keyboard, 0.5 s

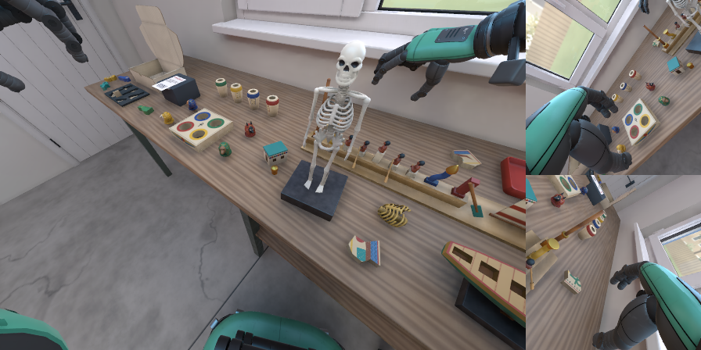R 302 205 420, 6 89 45, -77 -25 59, 77, tips 15 1 124, 24 93 126, 6 93 125, -10 40 66, -21 39 59. L -281 64 247, -7 94 35, -72 19 -67, 63, tips 15 -8 124, 24 -86 126, 7 -86 125, -10 -40 66, -21 -39 60. Base. Camera 365, -5 77 63, 100 6 0

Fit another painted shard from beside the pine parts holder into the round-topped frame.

R> a62 f71 w69 k12 e1 l4
